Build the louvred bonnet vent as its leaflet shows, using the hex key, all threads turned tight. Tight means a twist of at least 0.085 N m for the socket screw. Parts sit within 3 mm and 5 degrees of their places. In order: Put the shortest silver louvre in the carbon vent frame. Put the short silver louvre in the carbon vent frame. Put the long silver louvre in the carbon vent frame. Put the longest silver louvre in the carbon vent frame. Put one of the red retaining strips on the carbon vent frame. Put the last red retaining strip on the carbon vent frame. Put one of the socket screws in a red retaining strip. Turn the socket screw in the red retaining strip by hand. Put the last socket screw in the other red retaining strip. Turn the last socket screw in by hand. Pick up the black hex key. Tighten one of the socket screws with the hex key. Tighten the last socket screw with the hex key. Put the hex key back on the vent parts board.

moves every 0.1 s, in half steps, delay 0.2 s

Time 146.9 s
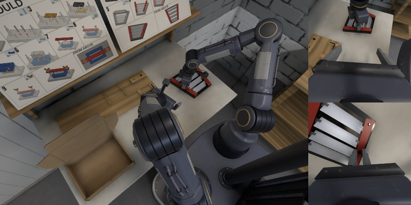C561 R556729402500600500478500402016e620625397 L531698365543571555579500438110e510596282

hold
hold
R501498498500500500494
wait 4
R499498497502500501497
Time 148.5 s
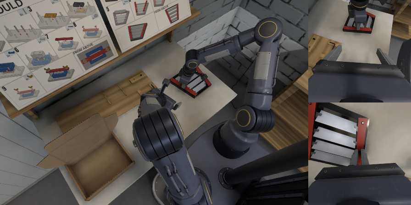C561 R556728402500600500438500422009e618622395 L531698365543571555579500438110e510596282

R501498498501618498500
R501498498501614498500
R501498498502618501500e481484487
R501498498502616501500
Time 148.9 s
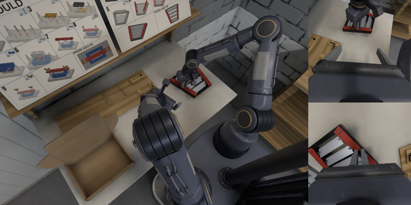C561 R556728402500600500400500496009e613617392 L531698365543571555579500438110e510596282

R501498498500614500500
R501498498500618500500
R501498498500616500500
R501498498500616500500
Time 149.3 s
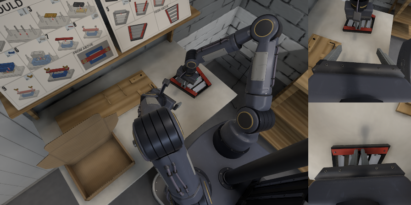C561 R556729402500600500439500579009e609614389 L531698365543571555579500438110e510596282

R501498496500616500500
R501498496500618500500
R501498496500618500500
R501498498500616500500e478490484
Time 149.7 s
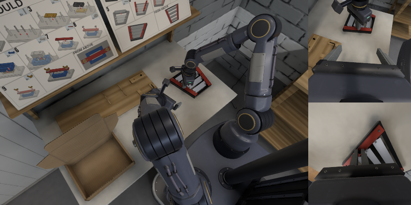C561 R556729402500600500520500598009e604610385 L531698365543571555579500438110e510596282

R501498498498616499500
R501498498500616500500
R501498498500616500500
R501498498500616500500
